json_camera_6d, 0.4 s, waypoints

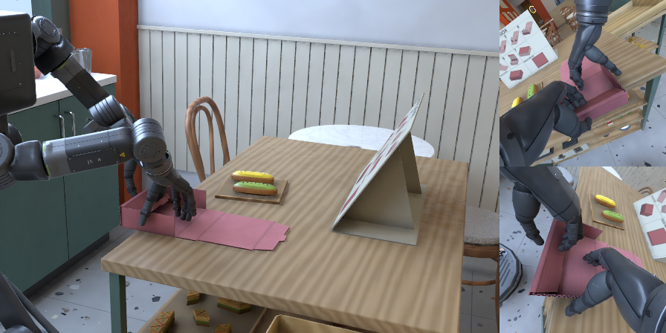R -199 114 1381, -23 93 28, 61 -9 79, 96, tips 15 -12 123, 21 106 124, 4 106 126, -12 107 122, -28 103 103. L -255 73 1455, -2 99 14, -95 -6 31, 31, tips 16 -27 123, 21 -72 124, 4 -76 124, -12 -74 121, -28 -74 109. Base. Camera 1443, 4 -95 -32
{"right": {"position": [-0.199, 0.114, 1.381], "rotation": [-0.761, -0.345, 0.549, 0.608, -0.086, 0.789], "gripper": 0.096, "thumb": [0.015, -0.012, 0.123], "index": [0.021, 0.106, 0.124], "middle": [0.004, 0.106, 0.126], "ring": [-0.012, 0.107, 0.122], "little": [-0.028, 0.103, 0.103]}, "left": {"position": [-0.255, 0.073, 1.455], "rotation": [-0.318, 0.123, -0.940, -0.948, -0.063, 0.313], "gripper": 0.031, "thumb": [0.016, -0.027, 0.123], "index": [0.021, -0.072, 0.124], "middle": [0.004, -0.076, 0.124], "ring": [-0.012, -0.074, 0.121], "little": [-0.028, -0.074, 0.109]}, "base": [0.000, 0.000, 0.000]}

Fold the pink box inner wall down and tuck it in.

{"right": {"position": [-0.204, 0.125, 1.381], "rotation": [-0.756, -0.358, 0.548, 0.600, -0.045, 0.799], "gripper": 0.096, "thumb": [0.015, -0.013, 0.123], "index": [0.021, 0.106, 0.125], "middle": [0.004, 0.104, 0.127], "ring": [-0.012, 0.107, 0.122], "little": [-0.028, 0.105, 0.102]}, "left": {"position": [-0.255, 0.088, 1.459], "rotation": [-0.320, 0.120, -0.940, -0.947, -0.069, 0.314], "gripper": 0.038, "thumb": [0.015, -0.020, 0.124], "index": [0.021, -0.074, 0.125], "middle": [0.005, -0.072, 0.125], "ring": [-0.012, -0.074, 0.121], "little": [-0.028, -0.077, 0.109]}, "base": [0.000, 0.000, 0.000]}
